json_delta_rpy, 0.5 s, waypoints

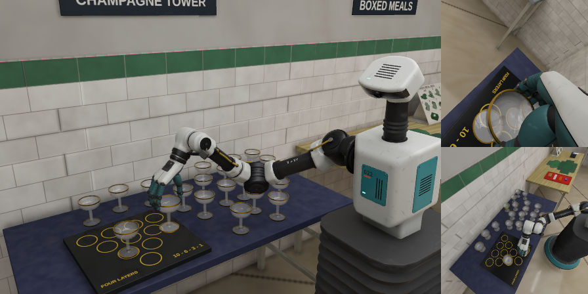R 549 -448 231, 0 0 -100, 97 22 0, 79, tips 15 1 125, 21 95 126, 4 95 125, -13 90 121, -28 93 108. Base. Camera 1001 612 825, -50 -80 -33, -85 53 0

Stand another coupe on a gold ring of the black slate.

{"arm": {"position": {"x": -0.2, "y": 0.3, "z": 0.6}, "rotation": {"roll": 0.0, "pitch": -0.1, "yaw": 0.0}, "grip": 0.67, "thumb": {"thumb_x": 1.0, "thumb_y": 29.2, "thumb_z": -1.0}, "index": {"index_x": -0.2, "index_y": -17.7, "index_z": 1.2}, "middle": {"middle_x": 0.7, "middle_y": -11.3, "middle_z": -0.2}, "ring": {"ring_x": 0.4, "ring_y": -1.1, "ring_z": 0.1}, "little": {"little_x": 0.3, "little_y": -0.1, "little_z": 0.0}}, "base": {"forward": 0.0, "left": -1.6, "turn_left": 1.5}}
